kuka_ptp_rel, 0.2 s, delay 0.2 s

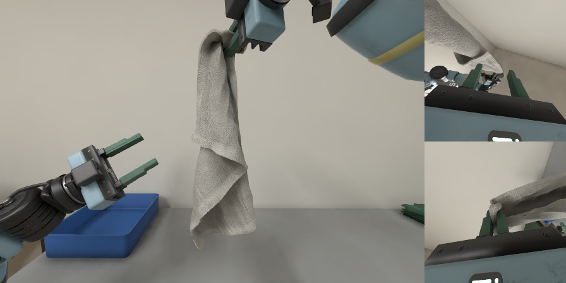R joints 158 13 -54 72 57 -81 129, 587 -35 624, 92 33 -20, -19 -7 -98, 8. L joints 97 47 -39 105 -24 18 -125, 580 144 412, 35 -81 47, 33 58 75, 56. Torso joints 302. Base. Head 0 6. Camera 238 0 467, 100 0 -10, 0 -100 0

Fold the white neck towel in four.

R: GRIP(4.4)
L: PTP_REL {A1 -2.27, A2 -4.10, A3 2.87, A4 -0.77, A5 -2.73, A6 0.85, A7 -5.73}
